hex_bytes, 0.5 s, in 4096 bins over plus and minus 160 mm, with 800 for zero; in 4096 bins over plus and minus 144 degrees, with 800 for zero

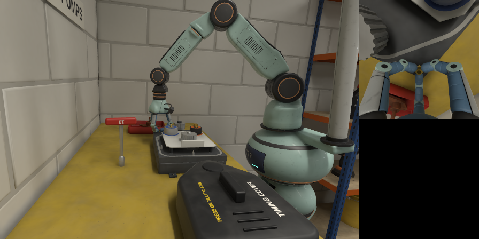R -86 251 902, 0 100 1, -98 0 -19, 12, tips 0 -13 133, 12 7 133, -13 7 133. Base. Camera 1161, 1 21 98, 100 -5 0

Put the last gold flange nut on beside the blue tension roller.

7FD8024F87FE80166EFFF800800800800800800800800800800800800
